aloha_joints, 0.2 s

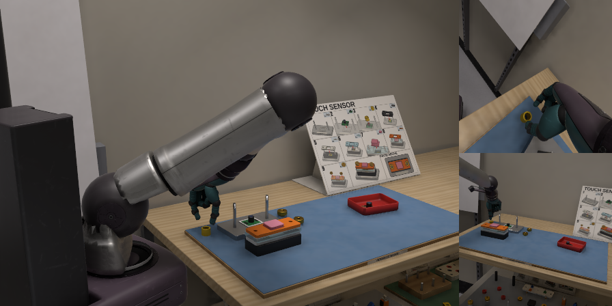R joints 44 60 71 109 -28 40 -62, 441 157 60, -1 0 -100, -5 100 0, 21, tips 15 22 124, 15 71 125, 7 44 74, -10 40 66, -22 39 60. Torso joints 688. Base. Camera -451 -729 571, 72 64 -26, 66 -75 -1
[0.774, 1.042, 1.236, 1.910, -0.495, 0.695, -1.086, 0.21, 0.015, 0.022, 0.124, 0.015, 0.071, 0.125, 0.007, 0.044, 0.074, -0.010, 0.040, 0.066, -0.022, 0.039, 0.060, 0.688, 0.000, 0.000, 0.000]

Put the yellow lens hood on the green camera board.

[0.770, 1.052, 1.221, 1.915, -0.505, 0.678, -1.091, 0.21, 0.015, 0.021, 0.124, 0.015, 0.072, 0.125, 0.007, 0.044, 0.073, -0.010, 0.040, 0.066, -0.021, 0.039, 0.060, 0.688, 0.000, 0.000, 0.000]
